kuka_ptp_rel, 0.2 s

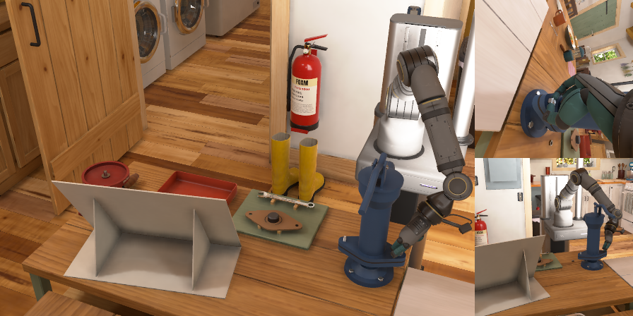R joints -8 39 23 102 104 -61 -84, 508 89 76, -10 -36 -93, 90 -43 6, 3, tips 14 27 90, 16 48 90, 6 37 54. Torso joints 565. Base. Camera 1649 198 1035, -77 -36 -53, -41 91 -2

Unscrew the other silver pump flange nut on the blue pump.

PTP_REL {A1 3.46, A2 -4.71, A3 -0.89, A4 7.33, A5 -13.38, A6 13.91, A7 -5.48}
GRIP(0.0)
SET_middle({middle_x 0.0, middle_y 1.0, middle_z -1.0})
